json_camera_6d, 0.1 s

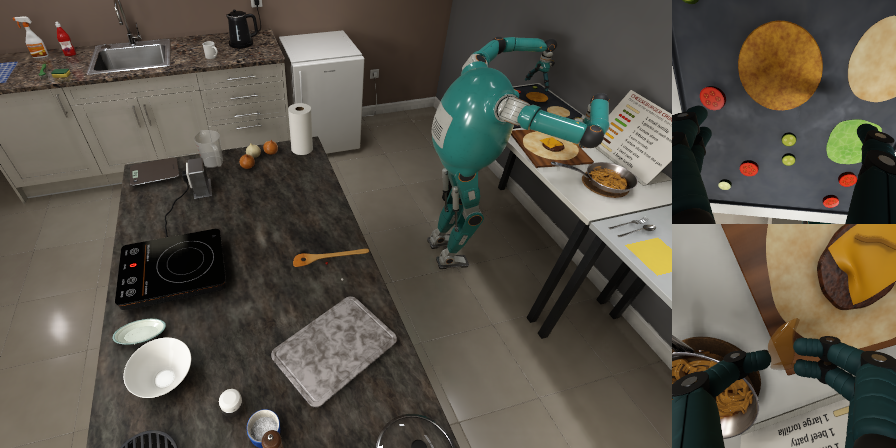R 1216 -399 2134, -1 73 69, 18 -67 72, 20, tips 0 -21 130, 12 17 130, -12 17 130. L 1221 -849 2596, 0 72 69, 37 64 -67, 126, tips 0 84 140, 12 -82 141, -12 -83 142. Base. Camera 2151, 0 -72 -69
{"right": {"position": [1.216, -0.399, 2.134], "rotation": [-0.984, -0.131, 0.123, 0.179, -0.675, 0.716], "gripper": 0.020, "thumb": [0.000, -0.021, 0.130], "index": [0.012, 0.017, 0.130], "middle": [-0.012, 0.017, 0.130]}, "left": {"position": [1.221, -0.849, 2.596], "rotation": [0.930, -0.253, 0.267, 0.367, 0.642, -0.673], "gripper": 0.126, "thumb": [0.000, 0.084, 0.140], "index": [0.012, -0.082, 0.141], "middle": [-0.012, -0.083, 0.142]}, "base": [0.000, 0.000, 0.000]}

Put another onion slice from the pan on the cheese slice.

{"right": {"position": [1.197, -0.428, 2.171], "rotation": [-0.896, -0.313, 0.315, 0.444, -0.614, 0.653], "gripper": 0.019, "thumb": [0.000, -0.019, 0.129], "index": [0.012, 0.016, 0.130], "middle": [-0.012, 0.016, 0.130]}, "left": {"position": [1.222, -0.849, 2.596], "rotation": [0.930, -0.253, 0.267, 0.367, 0.642, -0.673], "gripper": 0.126, "thumb": [0.000, 0.084, 0.140], "index": [0.012, -0.083, 0.141], "middle": [-0.012, -0.083, 0.141]}, "base": [0.000, 0.000, 0.000]}
